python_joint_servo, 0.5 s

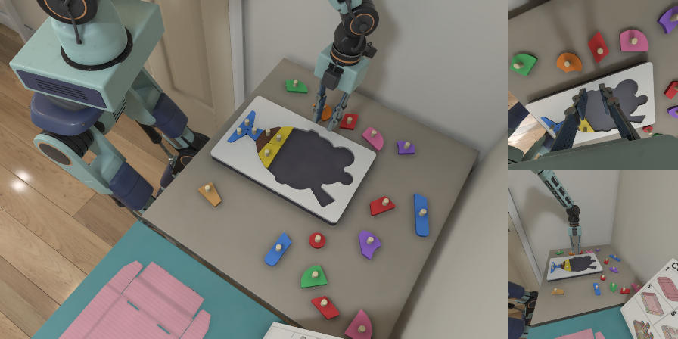R joints -18 49 -3 94 -7 42 131, 528 104 818, -5 -14 -99, 94 -34 0, 29. Torso joints 368. Base. Camera 563 -558 1634, -16 49 -86, 95 31 0
arm.servo_j([-0.308, 0.855, -0.050, 1.639, -0.122, 0.739, 2.286])
arm.gripper.move(0.029)
torso.move(0.368)
base.move(0.000, 0.000, 0.000)

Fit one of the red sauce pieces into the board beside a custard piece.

arm.servo_j([-0.312, 0.961, -0.049, 1.437, 0.051, 0.746, 2.493])
